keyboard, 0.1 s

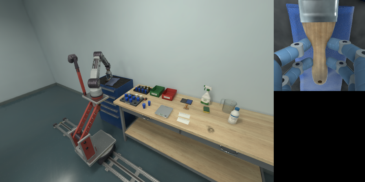R -539 819 2036, 0 100 1, -96 0 29, 23, tips 19 -19 146, 18 20 146, -18 18 146, -18 -18 145. Base. Camera 984, -3 48 88, 100 5 0

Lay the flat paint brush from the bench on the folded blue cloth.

> d6 f4 w20 x15
